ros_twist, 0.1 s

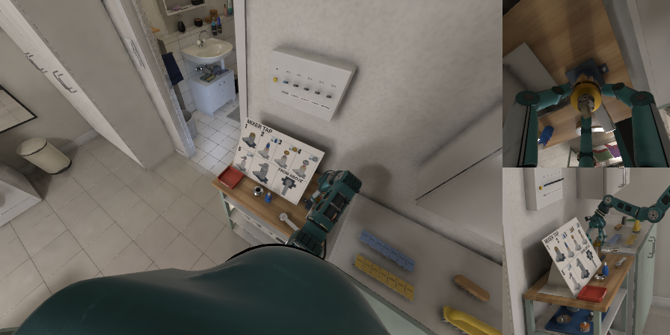R 570 -120 986, -1 0 -100, -95 -32 1, 56, tips 0 -36 152, 31 18 153, -32 18 153. Base. Camera 98 29 1712, 55 23 -80, 39 -92 0

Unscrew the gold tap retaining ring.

twist: {linear: {x: 0.003, y: -0.005, z: -0.001}, angular: {x: 0.01, y: 0.00, z: -1.47}}
gripper: {position: 0.057}
thumb: {thumb_x: 0.000, thumb_y: 0.000, thumb_z: 0.000}
index: {index_x: 0.000, index_y: 0.000, index_z: 0.000}
middle: {middle_x: 0.000, middle_y: 0.000, middle_z: 0.000}
cmd_vel: {linear: {x: 0.000, y: 0.000}, angular: {z: 0.00}}
